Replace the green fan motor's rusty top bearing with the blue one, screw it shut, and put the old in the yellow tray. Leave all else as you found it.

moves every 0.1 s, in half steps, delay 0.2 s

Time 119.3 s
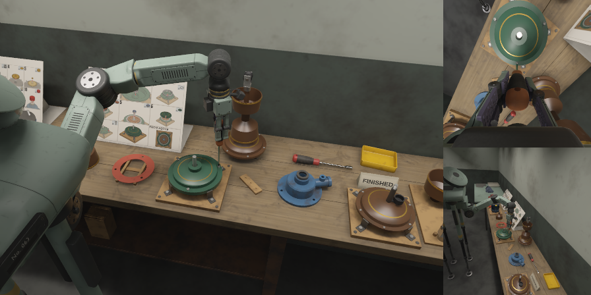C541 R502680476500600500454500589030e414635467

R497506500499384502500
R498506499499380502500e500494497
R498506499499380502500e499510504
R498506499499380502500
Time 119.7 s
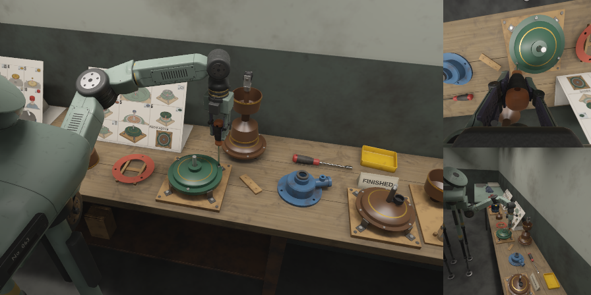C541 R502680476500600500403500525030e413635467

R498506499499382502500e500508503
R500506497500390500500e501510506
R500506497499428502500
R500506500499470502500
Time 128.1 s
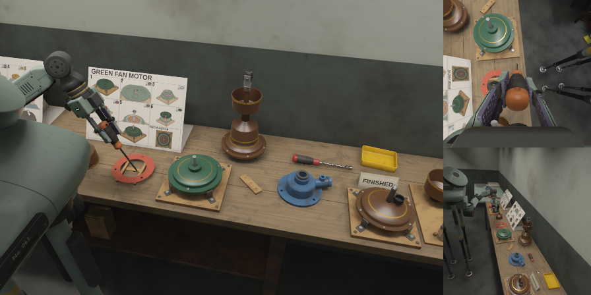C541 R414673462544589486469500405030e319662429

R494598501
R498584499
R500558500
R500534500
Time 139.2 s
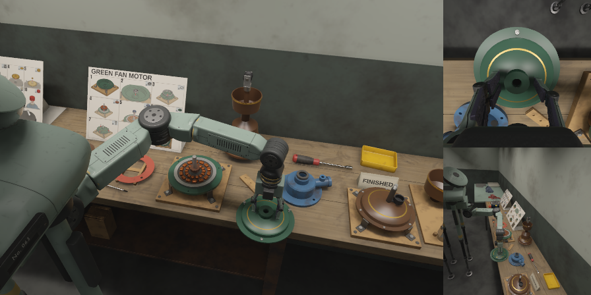C541 R541724429500600500402500522065e455659456

hold
R500482500
R496462502500500500488
R476452514
R452456531
R432460546
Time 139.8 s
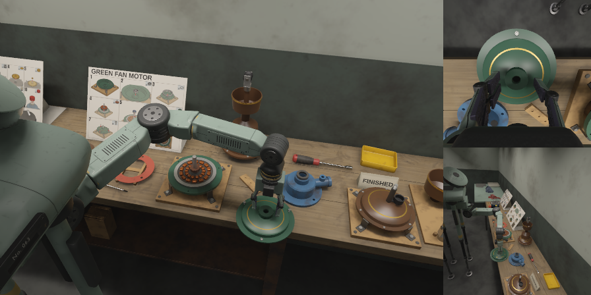C541 R541719429500600500402500522062e455657456

R422462553
R418466555
R418468555
R418468555
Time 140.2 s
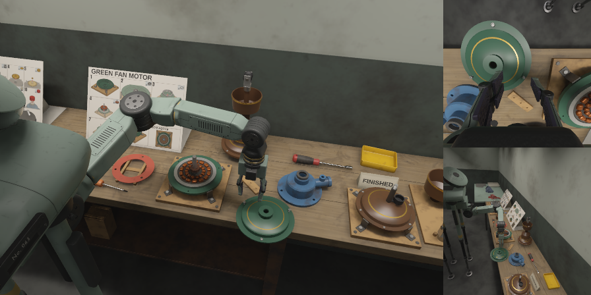C541 R526711439501600500402500522053e442652463

R418468555
R416466553
R415466555e412492517
R417466556
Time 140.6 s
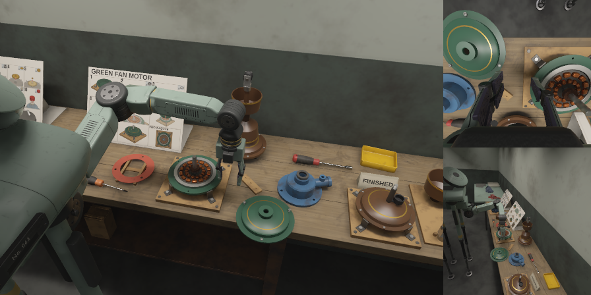C541 R509704450501600500402500522053e423648470

R417468556
R419468553
R420476551
R439514541
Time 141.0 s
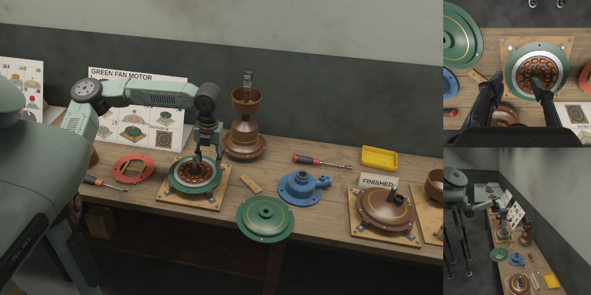C541 R492697461501600500402501522053e405646473

R463554524
R486570512
R496562505
R500548500
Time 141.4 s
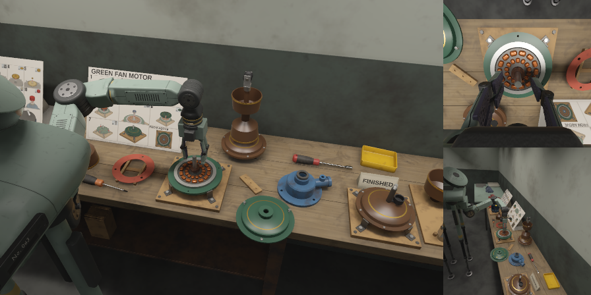C541 R481702469500600500402500522053e392647473

R500536497
R500522500
R500514500
hold
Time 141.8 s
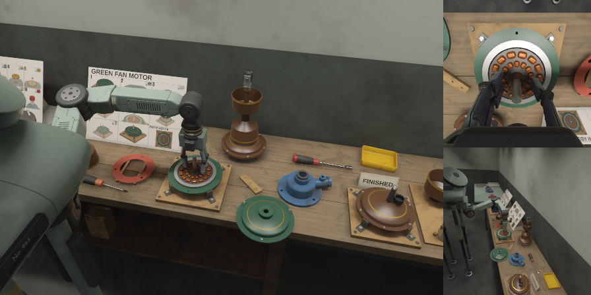C541 R481712469500600500402500522053e391652474

hold
R500500500500500500460
R500500500500500500460
R500500500500500500460
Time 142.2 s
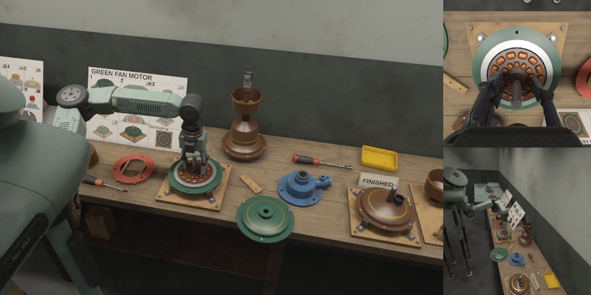C541 R481713469500600500402500522053e391653475

R500498500500500500460
R500500500500500500460
R500500500500500500466
hold
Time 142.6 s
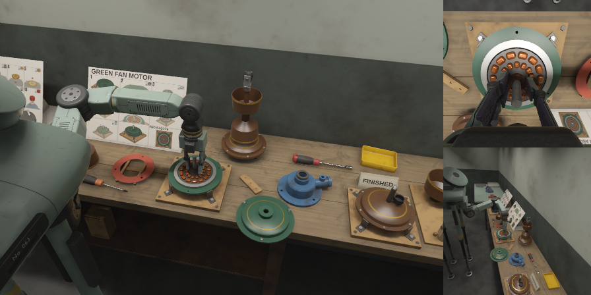C541 R481713469500600500402500522033e391653475

hold
hold
hold
R500486500
R500468500e498494499
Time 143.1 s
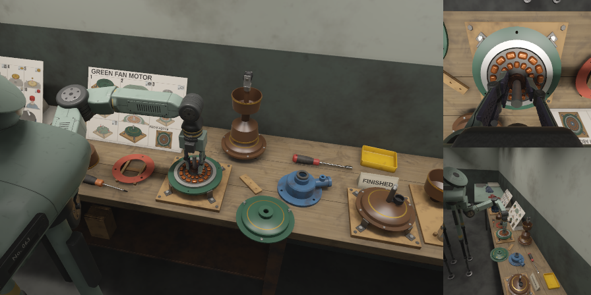C541 R481713469500600500402500522033e391653475

R500448500
R502436501
R500424500
R501418506
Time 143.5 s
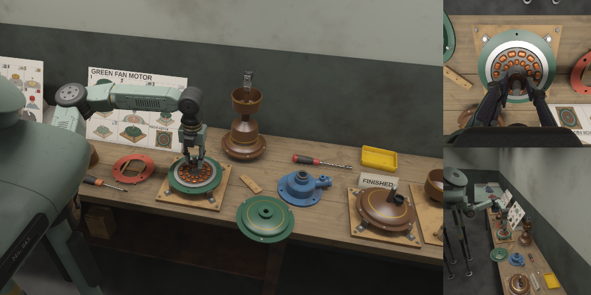C541 R481705469500600500402500522033e391651474

R501448531
R500488561
R500534582
R501562585
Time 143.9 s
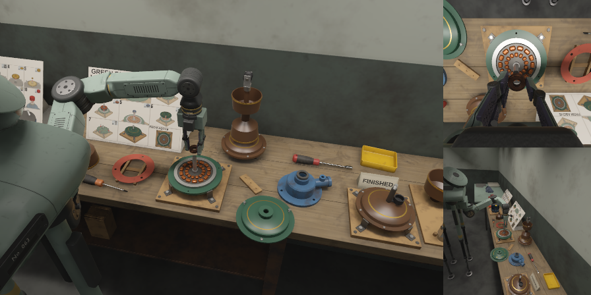C541 R481692473500600500402500522033e392644472

R501576585
R501578585501500498500
R501576585
R501576588
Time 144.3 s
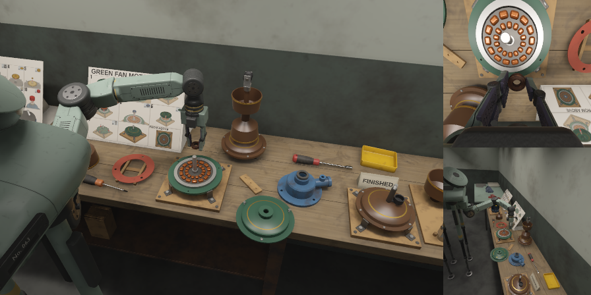C541 R481705491499600499402500522033e393651474

R501578588
R500578580
R501568550
R500556523
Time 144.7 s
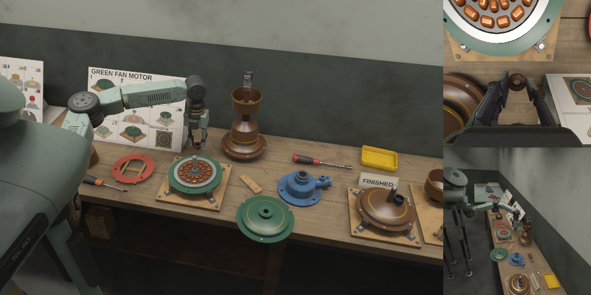C541 R481720508500600499402500522033e397660476

R502538504
R500524500
R501512498
R500506500500500500521
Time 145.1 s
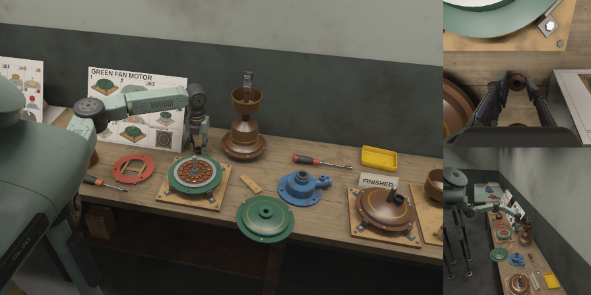C541 R482730513500600500402500522033e399666477

R500502500
hold
hold
hold
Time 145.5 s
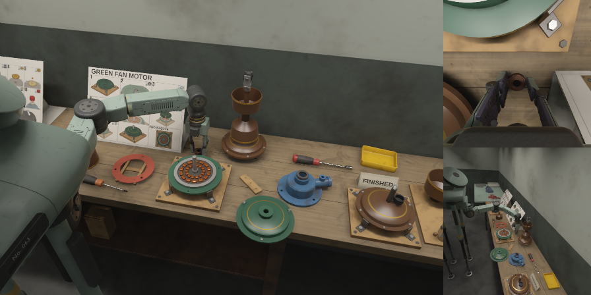C541 R481731513500600500402500522039e399667477

hold
hold
hold
R500480500
R500458500
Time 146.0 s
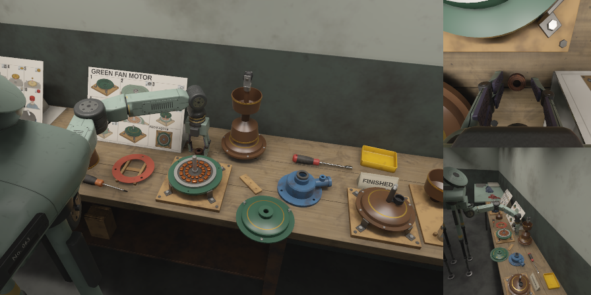C541 R481731513500600500402500522054e399667477

R494430501500498500500
R489416501
R472406506500494500500
R455406508500490500503e468460492
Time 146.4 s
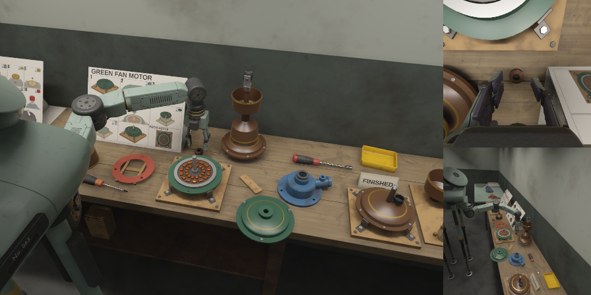C541 R481721513500600500402500521054e398663477

R430420513500486500500
R413438515499482502500
R400462520499478502500
R397480520500478500500
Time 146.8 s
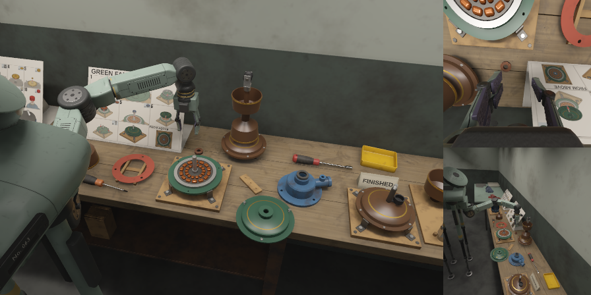C541 R470703515500600501401500513057e391654475

R387492522500476500500
R391498520499478502500
R391500520499478502500
R391502520499476502500
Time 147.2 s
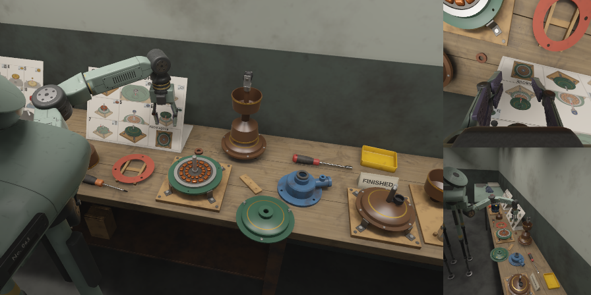C541 R448699519501600501400501497057e374651471

R391500520500476500500
R391500520500478500500
R391500520499478502500
R388500521499476502500
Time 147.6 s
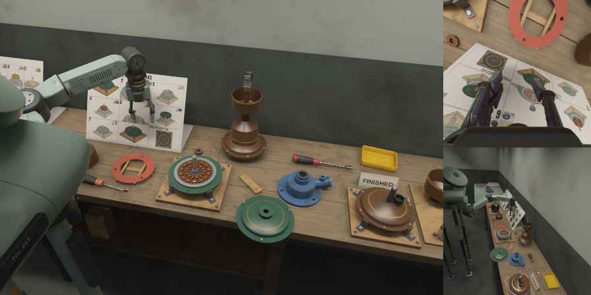C541 R425699524500600501402501480057e359651465

R388500521500476500500e451508471
R388500521500476500500
R391502520500478500500
R391502520499478502500
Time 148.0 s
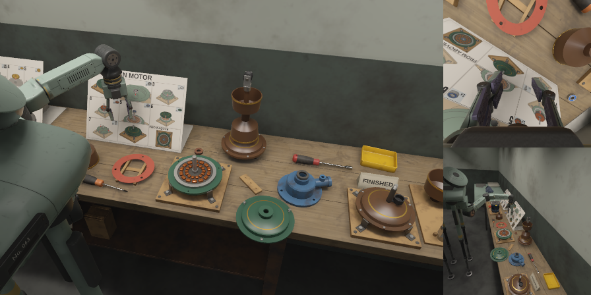C541 R402699528501600500407501464057e348651458

R390500522499478502500
R391500520500476500500
R393500519502476501500
R390500519502476501500
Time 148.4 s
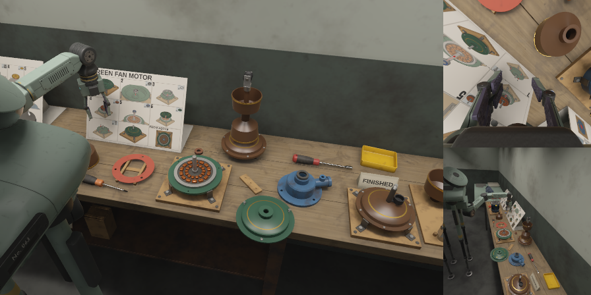C541 R380699532500600499414500450057e341652453

R391500520500478500500
R393506522499478502500
R397522520500478503500
R409542517502480501500
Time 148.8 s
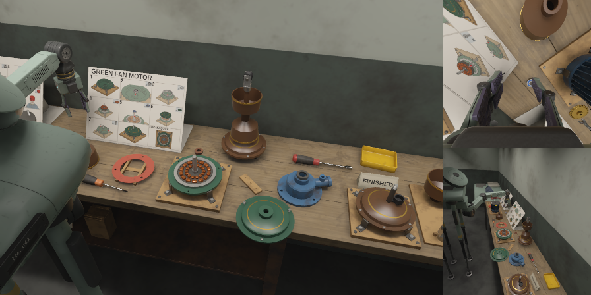C541 R357700537501600500423501436057e337653450

R432564512502486501500
R460574509502492501500
R483570505
R495554503
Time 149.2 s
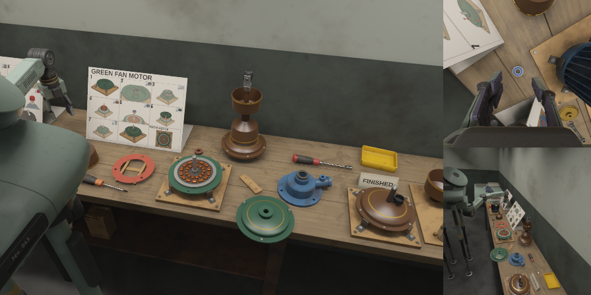C541 R340709540501600500432500427057e336657450

R500534503
R500520500
hold
hold
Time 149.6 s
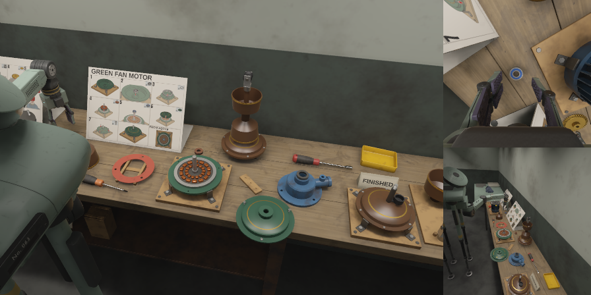C541 R338720540500600500432500426057e335663450

hold
hold
R502516504500500500491
R503534505
R502548504
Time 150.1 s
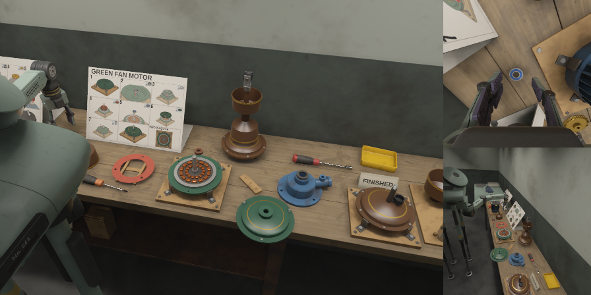C541 R338720540500600500432500426057e335663450

R500548503
R499536502
R500524500
hold
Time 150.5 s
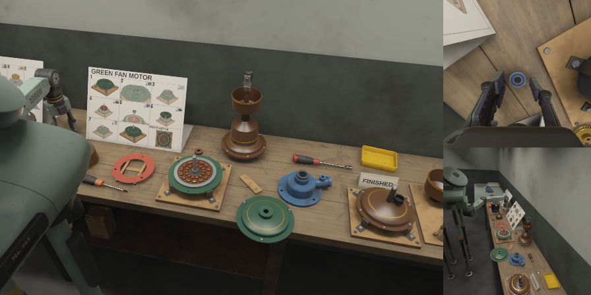C541 R339729541500600500432500426048e335667451

R500504500
hold
R500500500500500500460
R500500500500500500460
R500500500500500500460
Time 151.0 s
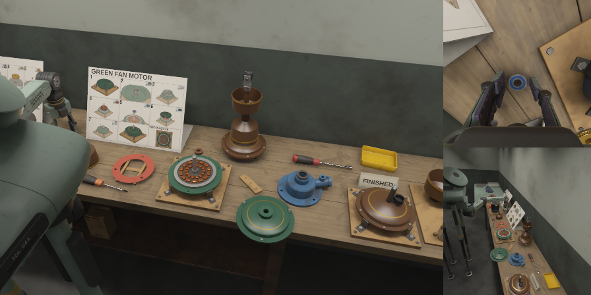C541 R339731541500600500432500426048e335669451

R500500500500500500460
R500500500500500500463
hold
hold
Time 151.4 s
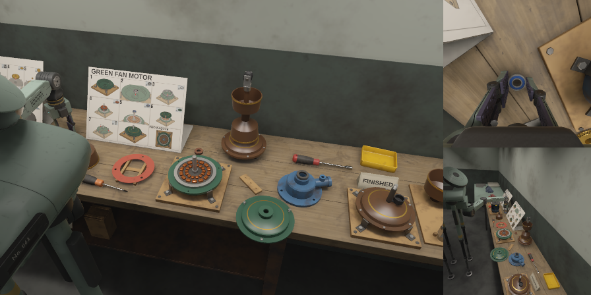C541 R339731541500600500432500426033e335669451

hold
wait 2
R500480500
R500456500
R502426501
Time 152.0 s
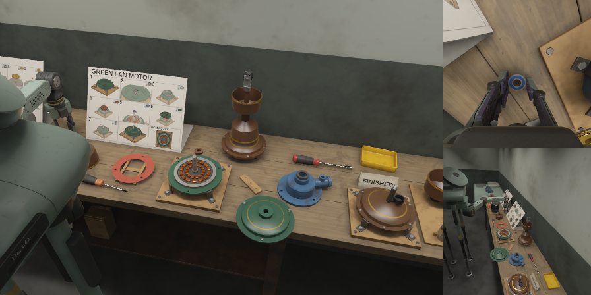C541 R339731541500600500432500426033e335669451

R504410498
R509400495
R518394491
R532398482500504500500
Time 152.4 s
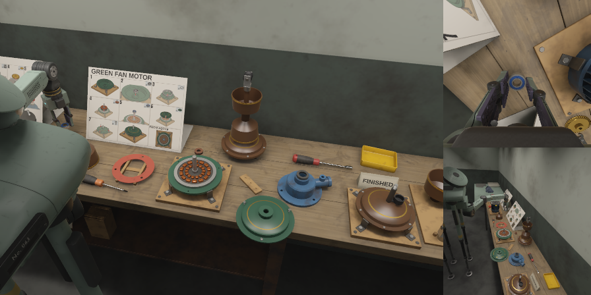C541 R339718541500600500432500426033e336662451

R548404475500506500500
R564422464497508500500e498464486
R581438457497508500500
R590462452498508499500
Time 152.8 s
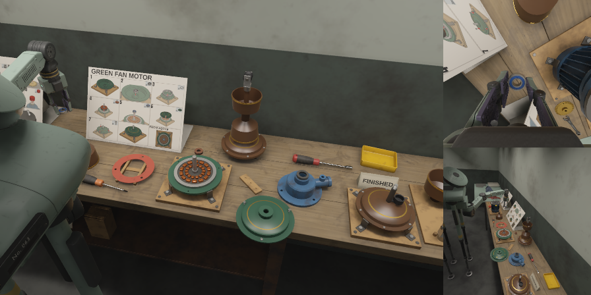C541 R345697538500600501431501428033e336651448

R597476450498510499500
R601490448498510499500
R600498449498510499500
R601502448498510499500
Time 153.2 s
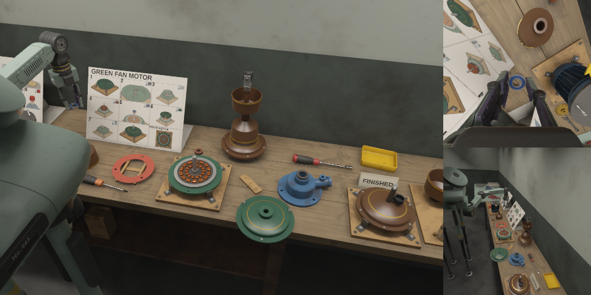C541 R363687528499600501426500432033e334646444

R602502446498512499500
R603502445498512499500
R601500448500510497500
R601500448500510497500
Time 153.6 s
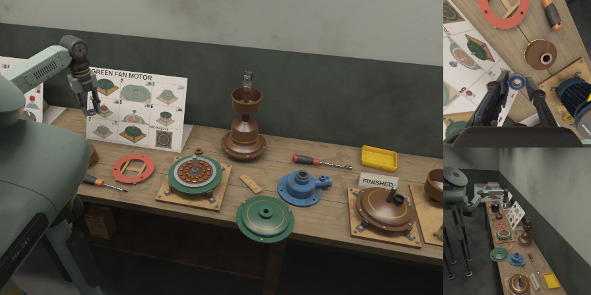C541 R384687517499600500421499438033e335644444

R601500448498510499500e525494523
R601502448498510499500e530498529
R604500447498512499500
R602500446498512499500
